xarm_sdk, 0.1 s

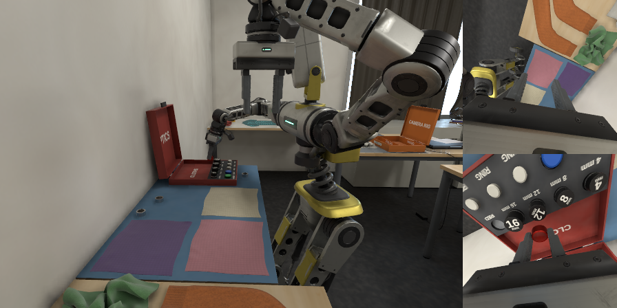R 361 -390 96, 24 -11 -97, 41 91 0, 31. L 314 337 412, 0 0 -100, 100 -2 0, 50. Base. Camera 461 841 466, -16 -95 -28, -99 17 0
right.set_servo_cartesian([360.7, -390.2, 96.1, -179.9, 15.0, 156.0])
right.set_gripper_position(239)
left.set_servo_cartesian([314.3, 336.7, 411.8, -179.9, 0.1, 88.6])
left.set_gripper_position(383)
base.move(0.0, 0.0, 0.0)

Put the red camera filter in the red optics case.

right.set_servo_cartesian([339.8, -430.5, 96.0, -179.9, 15.0, 161.0])
right.set_gripper_position(196)
left.set_servo_cartesian([314.4, 336.6, 411.5, -180.0, 0.1, 88.6])
base.move(-0.2, 0.0, 0.0)
